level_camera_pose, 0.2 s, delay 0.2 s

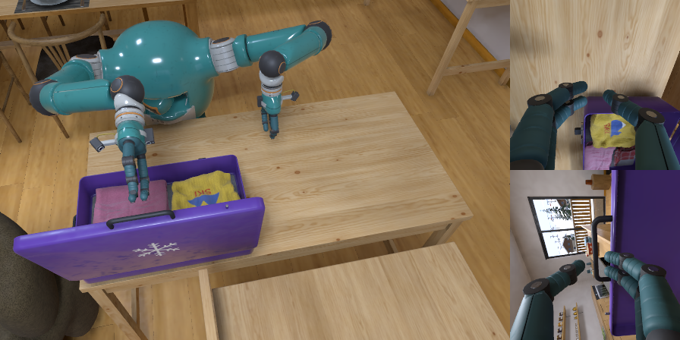R -229 641 446, 19 26 -95, -5 97 25, 26, tips 0 -22 145, 12 21 146, -12 20 146. L 58 895 856, 3 99 -10, 21 -10 -97, 21, tips 0 20 145, 12 -18 147, -12 -18 147. Base. Camera 1097, 1 79 61, 100 -1 0
R443660362519526405495597525026t500500500i500500500m500500500 L515724464503599490521490403021t500500500i500500500m500500500 B500500500

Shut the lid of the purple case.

R443660357518538409492592538026t500500501i500500501m500501500
